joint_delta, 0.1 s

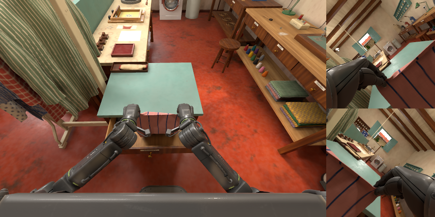R joints 1 18 -37 125 -28 -65 45, 469 -82 988, 47 0 -88, 88 2 47, 0, tips 13 34 106, 22 41 105, 7 43 107, -9 36 47, -18 35 43. L joints 4 30 -40 128 -25 -67 56, 468 124 988, 48 1 -88, -88 -1 -48, 0, tips 11 -34 106, 20 -44 106, 5 -45 107, -9 -36 47, -18 -35 43. Torso joints 845. Base. Head 0 54. Camera 125 0 1505, 58 0 -81, 0 -100 0

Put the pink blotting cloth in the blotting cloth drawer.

R467506494499463529524500t501524491i495491496m496488493r500500500l501499501 L468503494496459524524501t503476492i497512495m500511494r500500500l501501501 B500500500 E501500
